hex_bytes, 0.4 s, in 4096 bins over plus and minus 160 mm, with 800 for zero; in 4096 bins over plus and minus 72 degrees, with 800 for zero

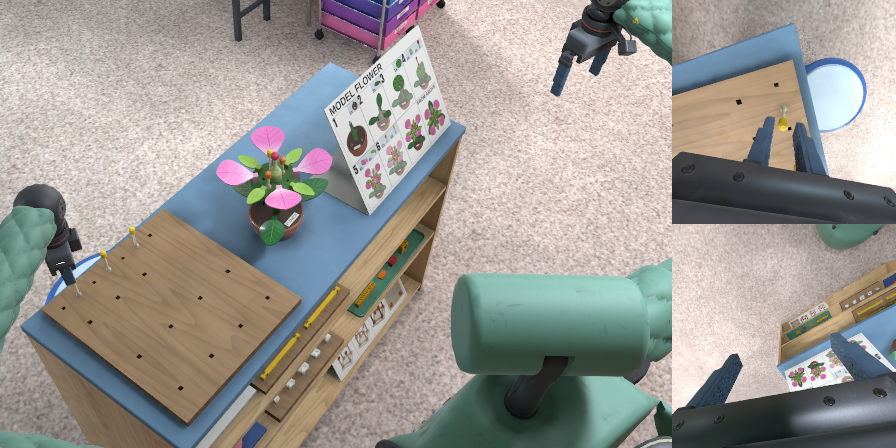R 536 864 1117, 0 100 0, -80 0 -60, 110. L -492 1190 825, 0 100 0, -43 0 90, 24. Camera 1293, 4 77 64, 100 -5 0

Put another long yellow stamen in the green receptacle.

7FD7FF8028008008000008068018DE800800800C72
